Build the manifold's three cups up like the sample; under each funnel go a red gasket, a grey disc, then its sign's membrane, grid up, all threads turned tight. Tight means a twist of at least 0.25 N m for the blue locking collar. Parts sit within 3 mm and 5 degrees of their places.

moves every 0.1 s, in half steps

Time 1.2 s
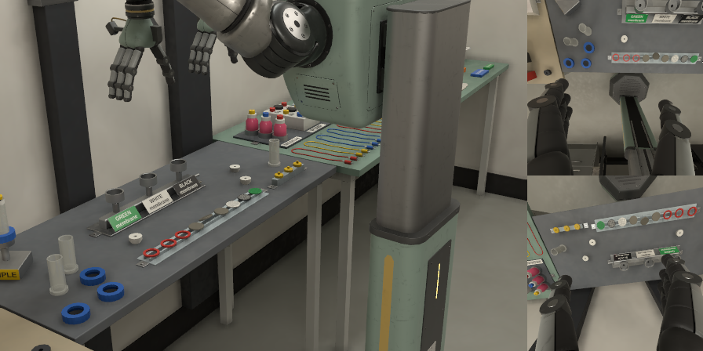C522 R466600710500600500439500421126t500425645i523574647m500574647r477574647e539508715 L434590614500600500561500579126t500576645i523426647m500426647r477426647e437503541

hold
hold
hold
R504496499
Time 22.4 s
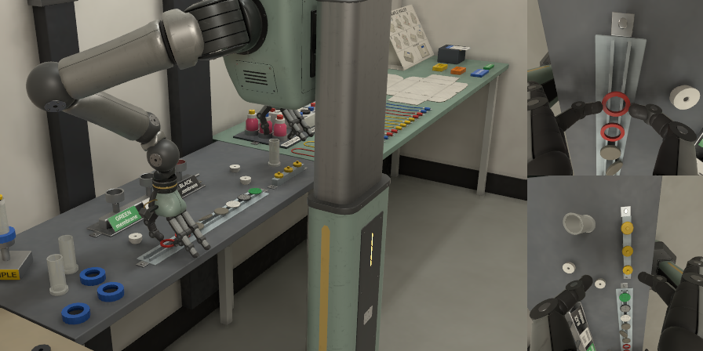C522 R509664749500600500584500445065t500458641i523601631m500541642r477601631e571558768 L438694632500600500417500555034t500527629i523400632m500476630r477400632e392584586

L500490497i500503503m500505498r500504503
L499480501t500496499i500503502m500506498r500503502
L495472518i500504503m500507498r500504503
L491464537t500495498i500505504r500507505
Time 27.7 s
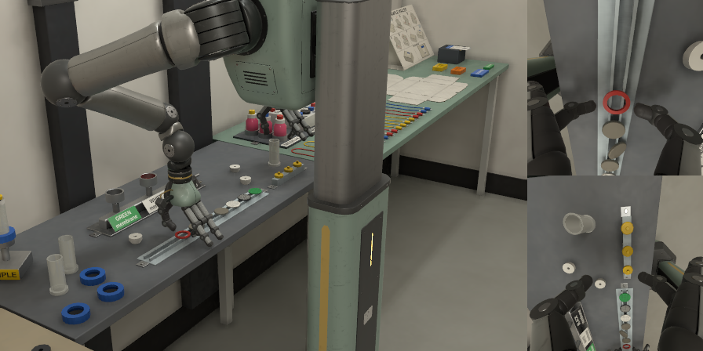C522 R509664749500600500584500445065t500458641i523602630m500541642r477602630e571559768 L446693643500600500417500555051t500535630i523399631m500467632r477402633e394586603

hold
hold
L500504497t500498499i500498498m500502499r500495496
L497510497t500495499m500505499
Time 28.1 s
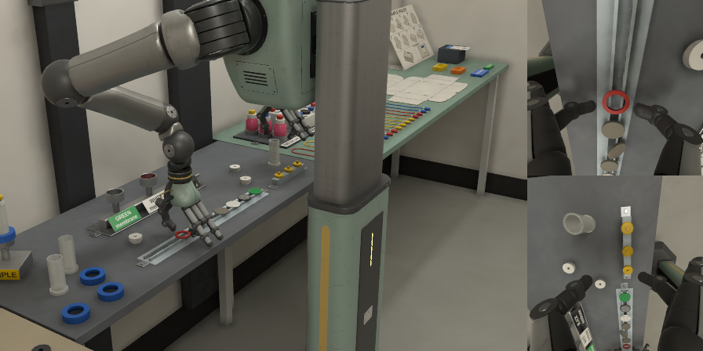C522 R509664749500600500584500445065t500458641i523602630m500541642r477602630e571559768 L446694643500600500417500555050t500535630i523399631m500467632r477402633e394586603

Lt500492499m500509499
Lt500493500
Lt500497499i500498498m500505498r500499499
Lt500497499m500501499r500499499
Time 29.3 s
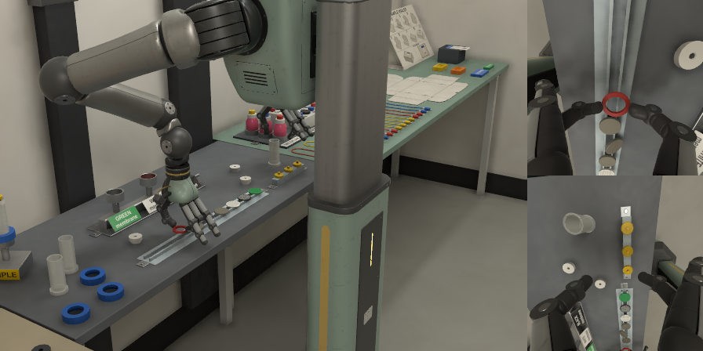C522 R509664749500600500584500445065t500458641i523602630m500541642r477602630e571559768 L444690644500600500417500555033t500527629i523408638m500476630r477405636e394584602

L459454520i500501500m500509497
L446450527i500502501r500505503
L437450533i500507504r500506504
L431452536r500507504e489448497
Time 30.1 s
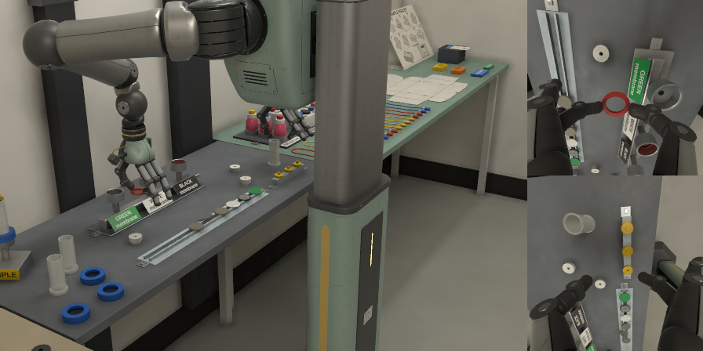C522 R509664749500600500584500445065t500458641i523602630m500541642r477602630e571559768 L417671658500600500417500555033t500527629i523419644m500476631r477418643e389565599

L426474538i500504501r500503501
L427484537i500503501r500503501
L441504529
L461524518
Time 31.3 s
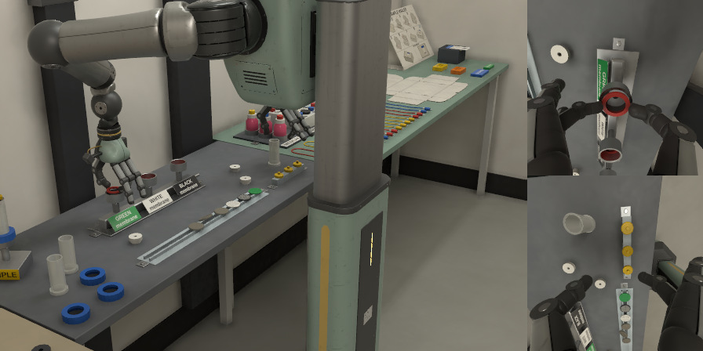C522 R509664749500600500584500445065t500458641i523602630m500541642r477602630e572559768 L399674668500600500417500555033t500527629i523422645m500476631r477422645e390566604

L501506496t500501500m500499500
L500504497
Lt500502500m500498500
Lt500503500i500497499m500497500r500497499
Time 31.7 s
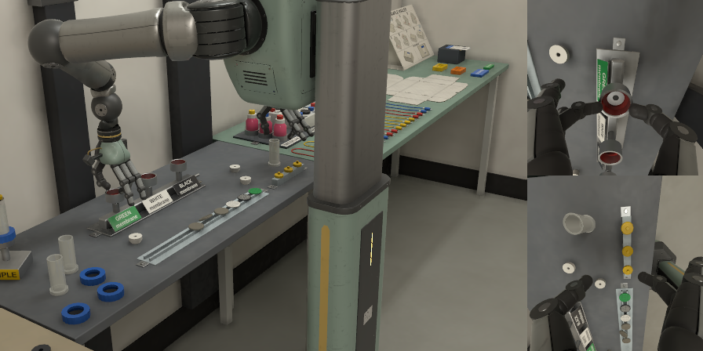C522 R509664749500600500584500445065t500458641i523602630m500541642r477602630e572559768 L399674668500600500417500555035t500528629i523422645m500476630r477422645e390566605

Lt500504500m500495500
Lm500494500
Lm500495500
Lm500496500
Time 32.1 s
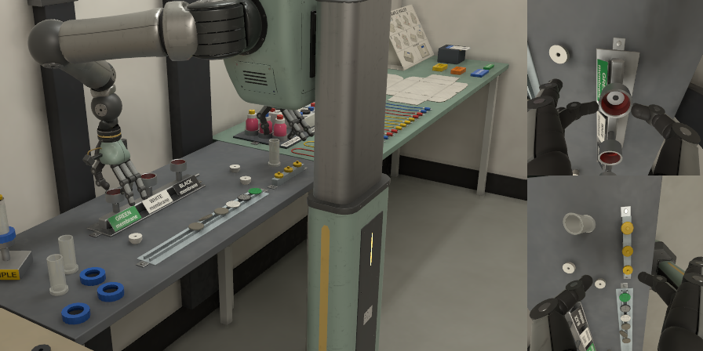C522 R509664749500600500584500445065t500458641i523602630m500541642r477602630e572559768 L399674668500600500417500555043t500531629i523419644m500470630r477419644e390566605

L501496499t500502500m500499500
L501484499t500505502i500490494m500497501r500490494
L504470496t500503502i500486492m500498502r500486492
L521466490i500487492r500487491
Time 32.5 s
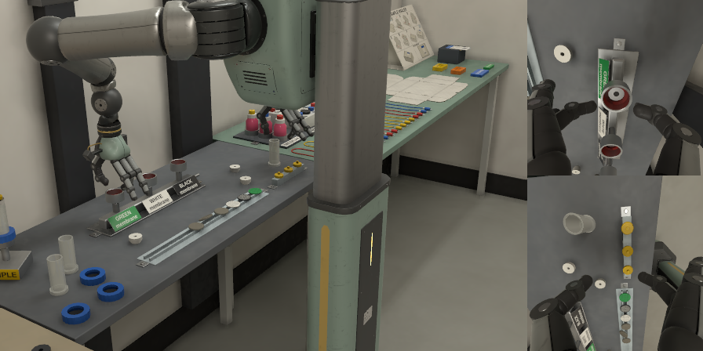C522 R509664749500600500584500445065t500458641i523602630m500541642r477602630e572559768 L400670667500600500417500555049t500534630i523409638m500467632r477408638e390564604

L546470487t500501500i500488491r500488491
L568488481i500491493r500495496
L582508479i500493494r500491492
L588520476r500493494
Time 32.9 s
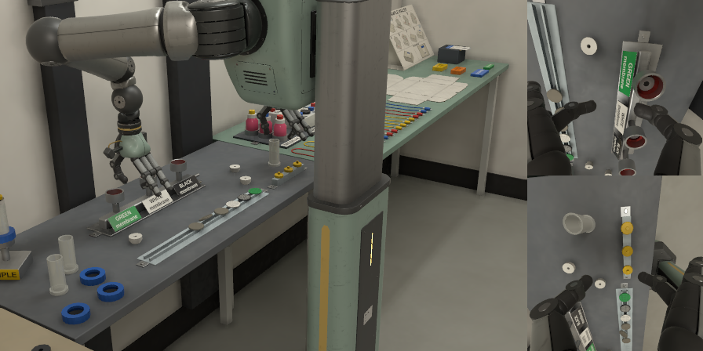C522 R509664749500600500584500445065t500458641i523602630m500541642r477602630e572559767 L415669664500600500417500555050t500535630i523399630m500467632r477401632e389564603

L590526475r500496496e508526523
L588530476i500499499r500497497e509528527
L585534476i500499499
L585536476r500496496
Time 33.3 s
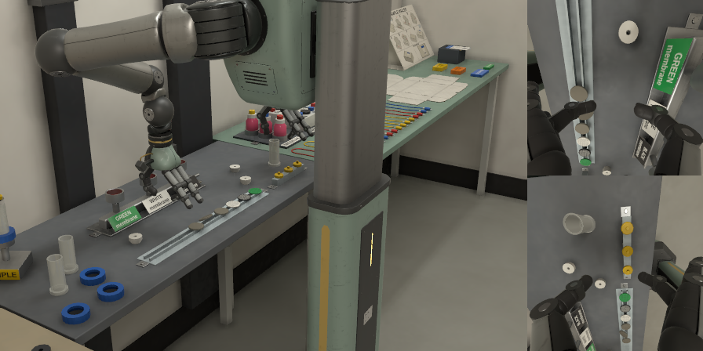C522 R509664749500600500584500445065t500458641i523602630m500541642r477602630e572559768 L432676660500600500417500555050t500535630i523398629m500467632r477400632e392571609

L581538477r500496496
L575544477
L565546481
L550544485
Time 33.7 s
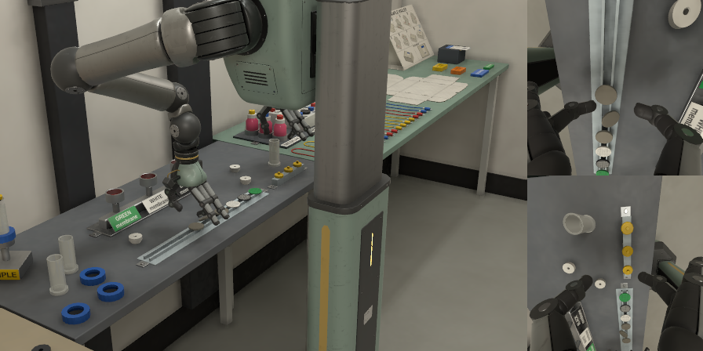C522 R509664749500600500584500445065t500458641i523602630m500541642r477602630e571559768 L450687655500600500417500555050t500535630i523398629m500467632r477400632e396582615

L531540489
L514530495
L504520496
L500508497
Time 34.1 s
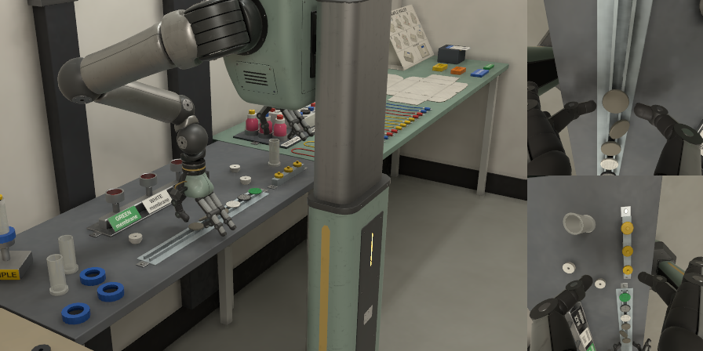C522 R509664749500600500584500445065t500458641i523602630m500541642r477602630e571559768 L453693654500600500417500555050t500535630i523398629m500467632r477400632e399588617

hold
hold
L500506497t500497499m500503499r500497497e501498504
L499510499t500493499m500507499
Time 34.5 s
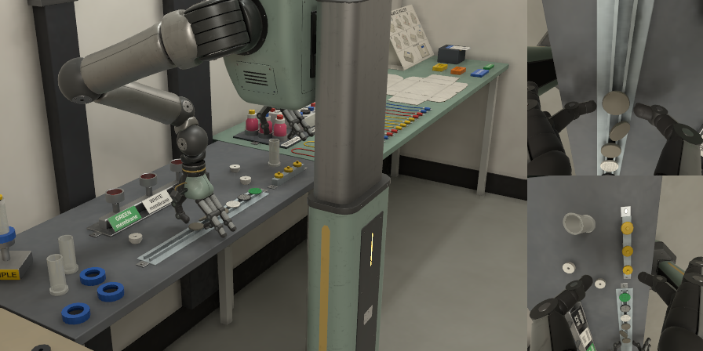C522 R509664749500600500584500445065t500458641i523602630m500541642r477602630e571559768 L453694654500600500417500555048t500534630i523398629m500468632r477401632e399588617

L499508499t500490499m500510499
L500502497t500501501m500500499r500497497
Lt500495498i500502502m500507497r500498499
Lt500496499i500499500m500503499r500496497
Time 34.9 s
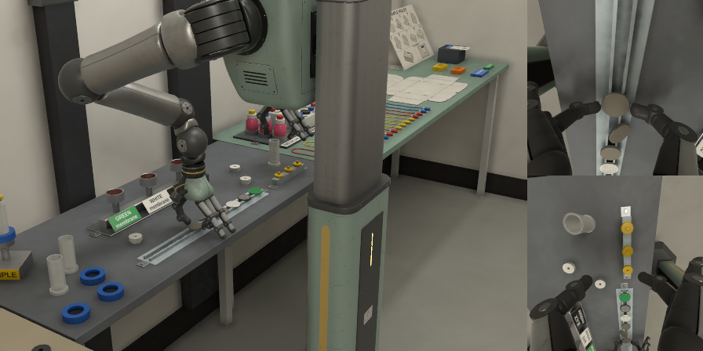C522 R509664749500600500584500445065t500458641i523602630m500541642r477602630e571559768 L453694654500600500417500555036t500529629i523398630m500475630r477400632e399588617

Lt500498499i500499500m500502499
Lt500498499i500502502m500503499r500499499
Lt500497499i500505504m500504499r500503502
Li500506505m500505499r500504503
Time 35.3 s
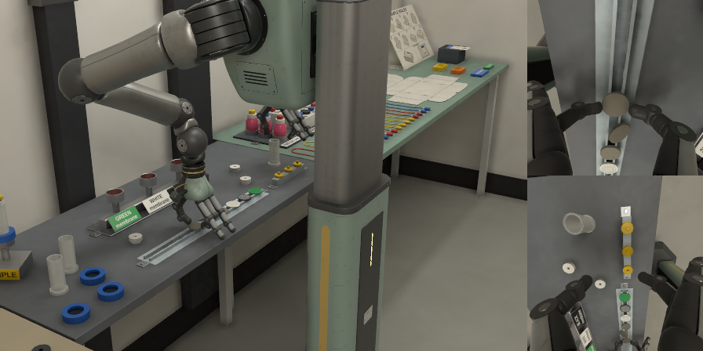C522 R509664749500600500584500445065t500458641i523602630m500541642r477602630e571559768 L453694654500600500417500555034t500527629i523402633m500476630r477402633e399588617

L501490499t500496499i500504503m500506499r500504503
L501480499t500495498i500502502m500507498r500503502
L498466507t500494498i500502501m500508497r500502501
L495456518i500502501m500509497r500501501
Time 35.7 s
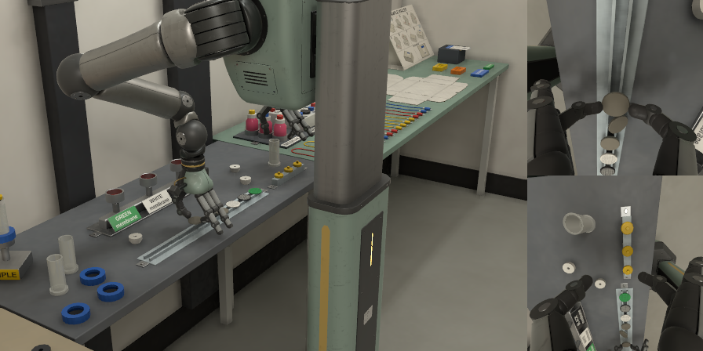C522 R509664749500600500584500445065t500458641i523602630m500541642r477602630e571559768 L452689656500600500417500555033t500527629i523408638m500476630r477411640e398586617

L489450541i500503502r500500499
L485450562i500507504m500509496r500499499
L480454577
L477462583r500506503
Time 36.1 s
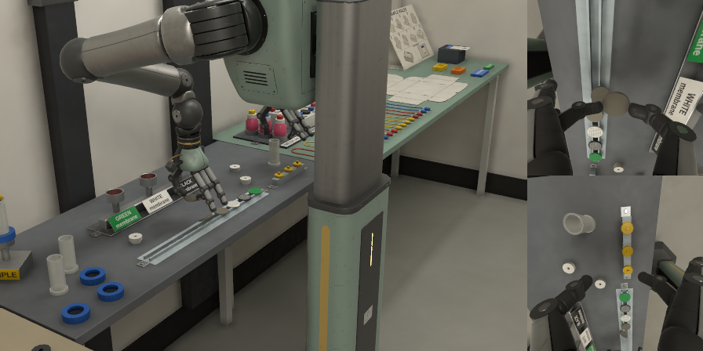C522 R509664749500600500584500445065t500458641i523602630m500541642r477602630e571559768 L449679670500600500417500555033t500527629i523414641m500476631r477411639e399579624

L477468589i500505503
L477472589i500505503
L476474590r500506503
L476478590501500501500e529478550
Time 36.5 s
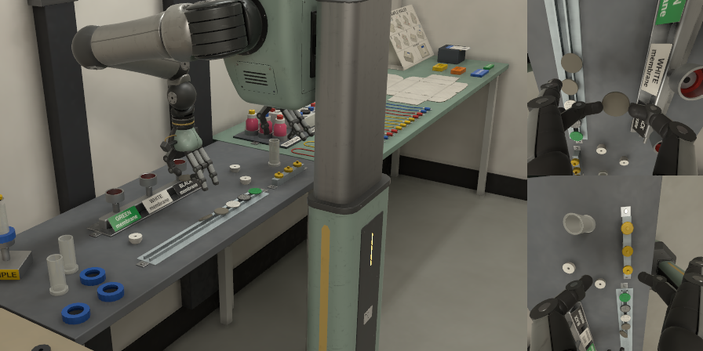C522 R509664749500600500584500445065t500458641i523602630m500541642r477602630e571559768 L443673690500600499417501555033t500527629i523419644m500476631r477418643e404574635

L476482590i500501500r500505502e534478553
L474484591
L477488589
L477490586i500502501
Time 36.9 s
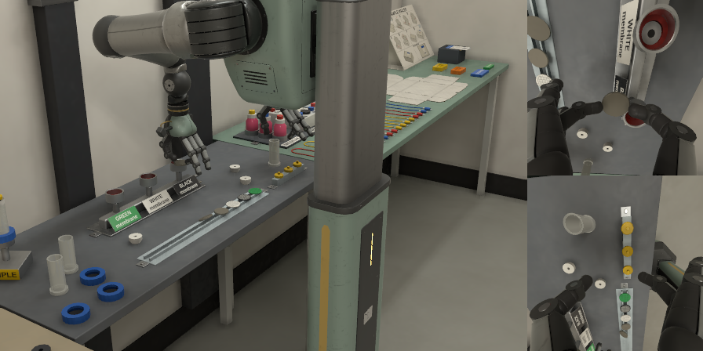C522 R509664749500600500584500445065t500458641i523602630m500541642r477602630e571558768 L438670711500600499417501555033t500527629i523420644m500476631r477422645e413570647

L480496572
L483504555
L491512531
L497516508
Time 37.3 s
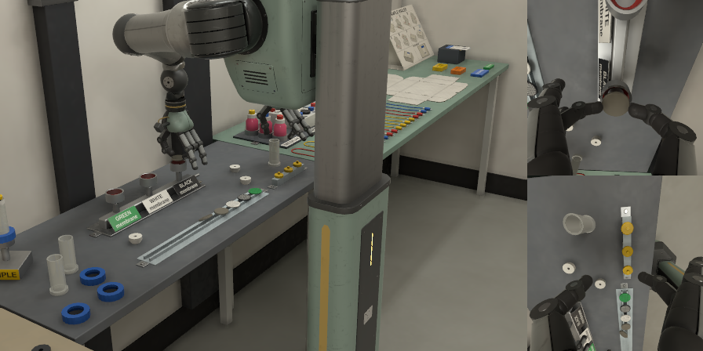C522 R509664749500600500584500445065t500458641i523602630m500541642r477602630e571558768 L435672722500600499417501555033t500527629i523422645m500476631r477423645e422571656

L499512499
hold
L500498497501500501500
hold
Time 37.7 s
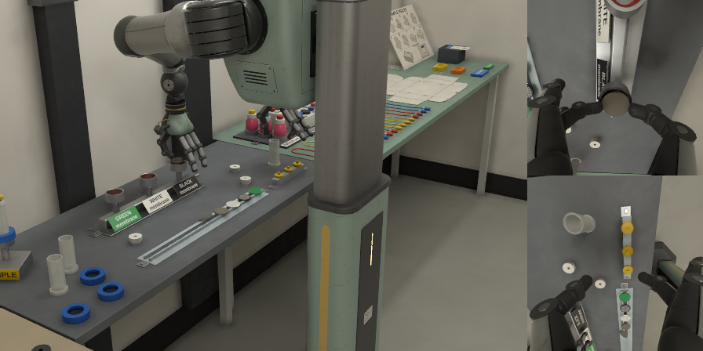C522 R509664749500600500584500445065t500458641i523602630m500541642r477602630e571558768 L435673722500600500417500555033t500527629i523422645m500476631r477422645e423572656

Lt500495498m500507497
L501500496t500498499m500502499
L501504496t500501500m500499500
L501504496
L501502496t500502500m500499500
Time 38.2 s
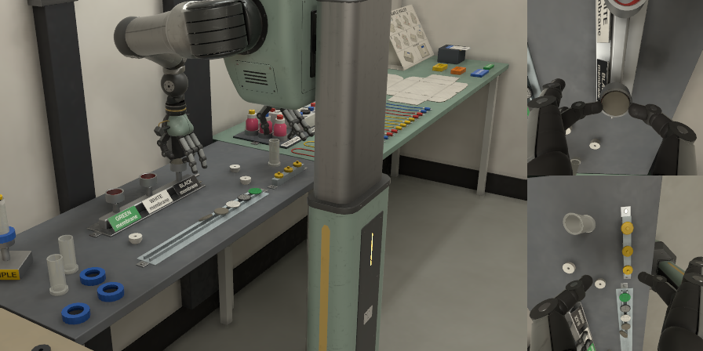C522 R509664749500600500584500445065t500458641i523602630m500541642r477602630e571558768 L435674722500600500417500555034t500527629i523422645m500476631r477422645e423572656

Lt500503500i500492496m500496500r500492496
Lt500504500i500486492m500495500r500486492
Lt500503500i500486492r500486492
Li500489493m500496500r500490494
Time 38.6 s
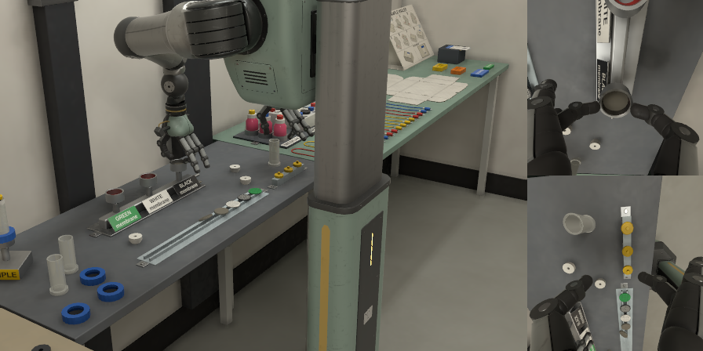C522 R509664749500600500584500445065t500458641i523602630m500541642r477602630e571558768 L435675721500600500417500555041t500530629i523411639m500472631r477411639e423572656

Li500493495m500498500r500493496
Li500493494r500493495
Li500493494m500501500r500493494
Li500494495r500494495
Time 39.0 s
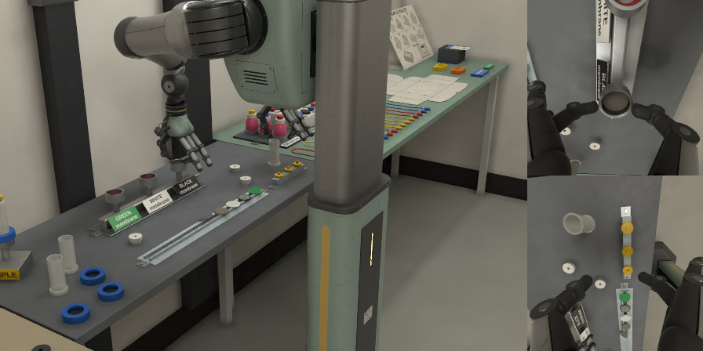C522 R509664749500600500584500445065t500458641i523602630m500541642r477602630e571558768 L435675721500600500417500555043t500531629i523402633m500470631r477403633e423572656

Lr500495496
Li500497498
hold
Lt500499500
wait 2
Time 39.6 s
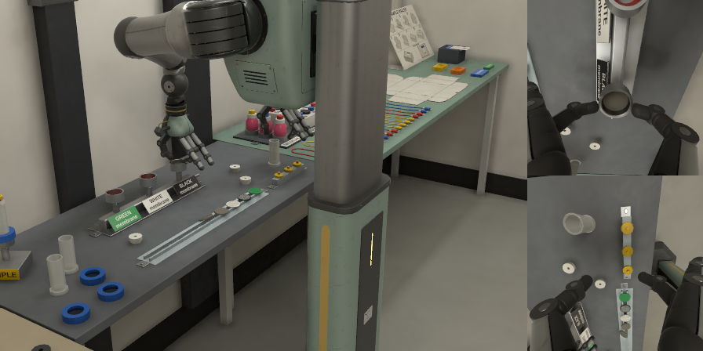C522 R509664749500600500584500445065t500458641i523602630m500541642r477602630e571558768 L435675721500600500417500555042t500531629i523397629m500471631r477398629e423572656

L501482496t500503500m500497500
L504468493t500504501m500496501
L513466479
L528472459m500498501
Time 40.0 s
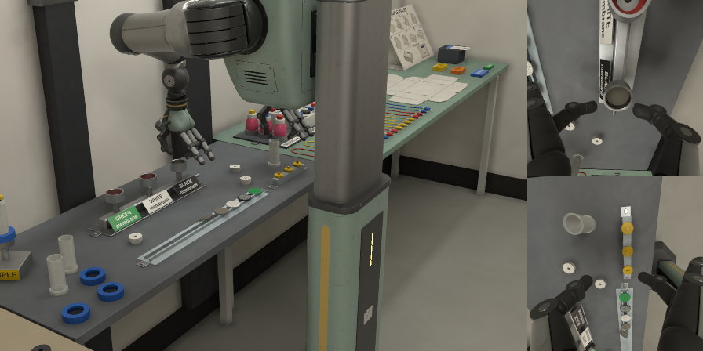C522 R509664749500600500584500445065t500458641i523602630m500541642r477602630e571558768 L436670721500600500417500555047t500533630i523397629m500469631r477398629e420570654

L542488443
L551508429
L555520425
L555526425
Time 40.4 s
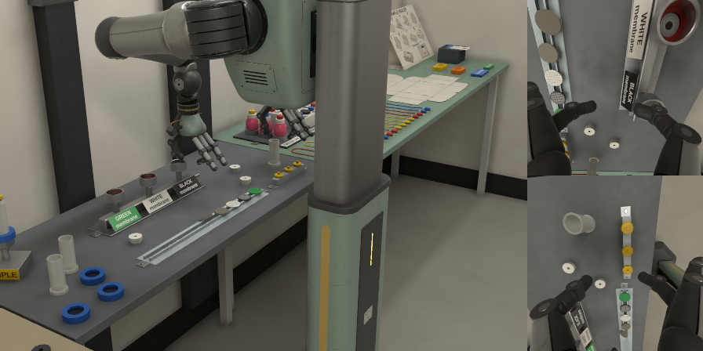C522 R509664749500600500584500445065t500458641i523602630m500541642r477602630e571558768 L447670706499600500417499555049t500534630i523397629m500467632r477398629e413572647

L555530427e490510487
L554532429e496500496
L551536429499500499500e499516493
L549540430e500532489
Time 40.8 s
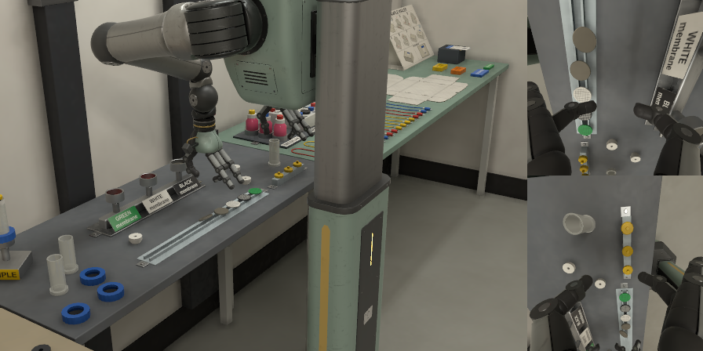C522 R509664749500600500584500445065t500458641i523602630m500541642r477602630e571558768 L458678690499600500417499555049t500534630i523397629m500467632r477398629e411575645

L548542434e503534492
L542544443
L532544458
L520540472e507544487
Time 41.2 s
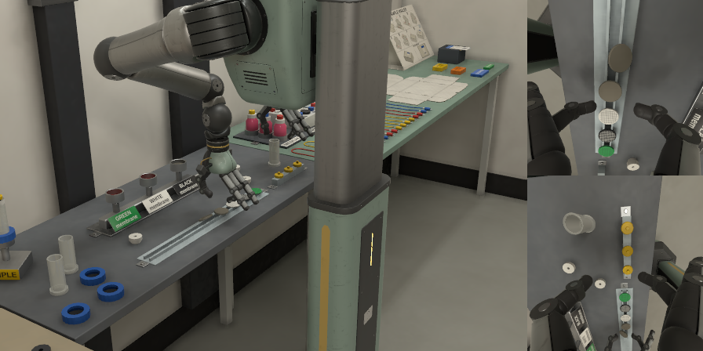C522 R509664749500600500584500445065t500458641i523602630m500541642r477602630e571559768 L467688679500600500417500555049t500534630i523397629m500467632r477398629e413583643

L509530486e504534487
L500520494
hold
L500502497
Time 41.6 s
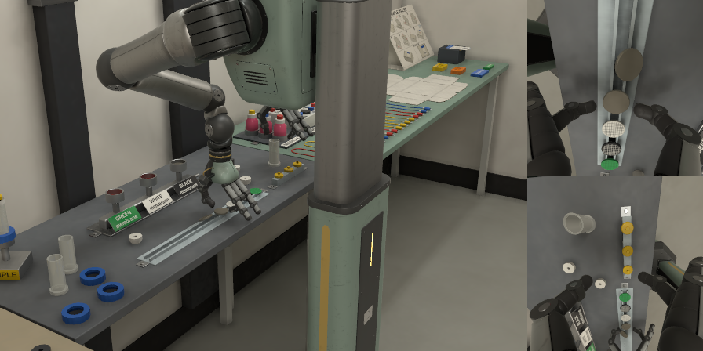C522 R509664749500600500584500445065t500458641i523602630m500541642r477602630e571559768 L468693677500600500417500555049t500534630i523397629m500467632r477398629e414588642

hold
hold
L500504497t500498499m500502499
L499510499t500495499m500505499
L499508499t500492499m500508499
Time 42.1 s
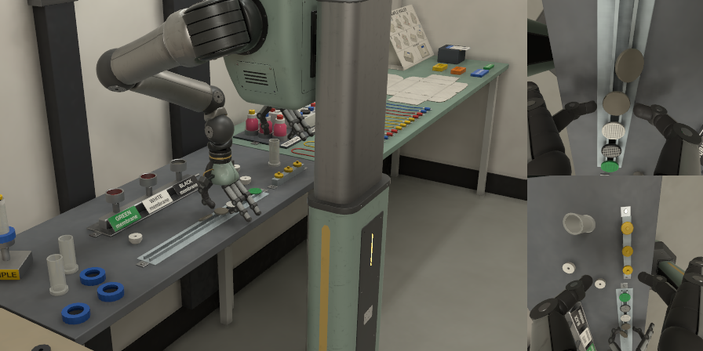C522 R509664749500600500584500445065t500458641i523602630m500541642r477602630e571559768 L468694677500600500417500555046t500533630i523397629m500469631r477398629e414588641

Lt500495500m500504500
Lt500496499i500501501m500505499r500501501
Li500501500m500501500r500499500
Lt500496500m500504500
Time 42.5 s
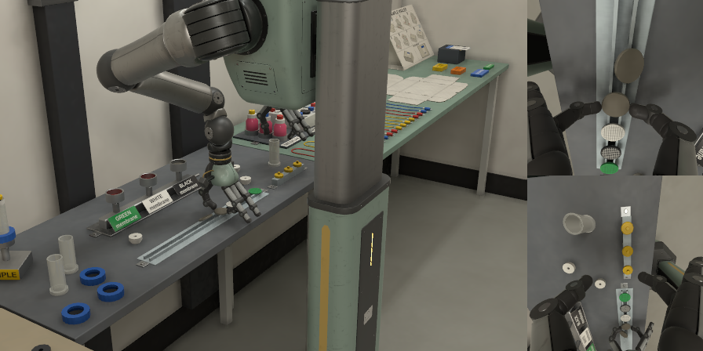C522 R509664749500600500584500445065t500458641i523602630m500541642r477602630e571559768 L468694677500600500417500555035t500528629i523398630m500475630r477398629e414589641

Li500499499m500504500
Lt500501500m500501500
L500498497t500499499i500497497m500503498r500501500
L500492497t500498498i500501500m500505497r500502502
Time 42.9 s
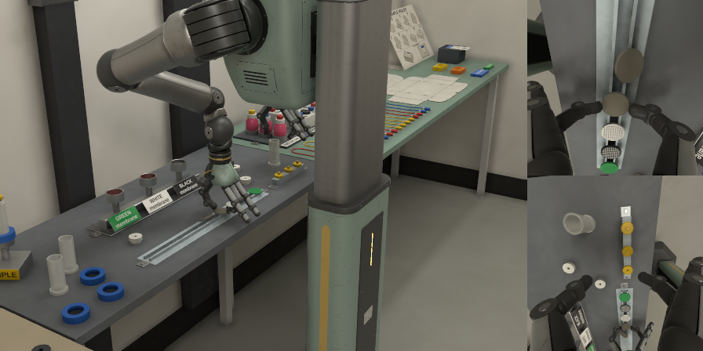C522 R509664749500600500584500445065t500458641i523602630m500541642r477602630e571559768 L468694677500600500417500555034t500527629i523400631m500476630r477399631e414589641

L499482499i500503502m500505498r500503503
L489470503t500496498i500503502m500506498r500503503
L473460507i500502502m500507498r500504503
L454454513t500495498i500501501m500508497r500506504
